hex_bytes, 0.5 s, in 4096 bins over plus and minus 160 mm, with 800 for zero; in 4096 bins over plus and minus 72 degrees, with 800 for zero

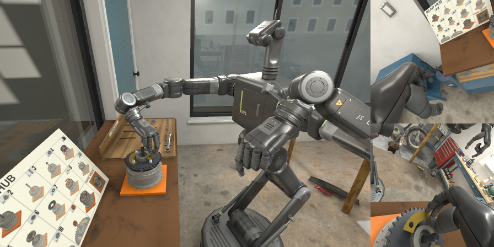R -135 455 701, 7 99 -15, 82 -14 -55, 0, tips 14 38 124, 24 56 126, 6 51 124, -10 43 56, -22 42 51. L 167 317 407, 0 100 1, 93 0 38, 33, tips 15 -14 124, 15 -80 125, 6 -43 74, -10 -40 66, -21 -39 60. Base. Camera 617, 0 43 90, 100 0 0

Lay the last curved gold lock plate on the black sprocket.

7FF7FD82B7FF8067F2FF1800800800800800800800800800800800800800800800800800800800800800A8A800800800800800800800800800800800800800800800800800800
